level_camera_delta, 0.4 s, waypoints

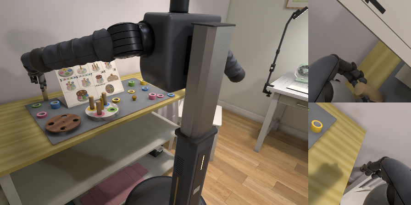R 267 340 1321, 0 100 0, -64 0 77, 96, tips 15 -12 123, 21 106 124, 4 106 125, -13 107 122, -28 104 102. L -637 457 1033, 0 100 0, 41 0 -91, 18, tips 15 -31 124, 24 -64 125, 6 -63 125, -10 -40 61, -21 -40 55. Base. Camera 550, 2 45 89, 100 -4 0

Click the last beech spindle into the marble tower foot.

R500500500 L528448456500513500485t501488497i499506498m499504498r500499496l500499497 B500500500
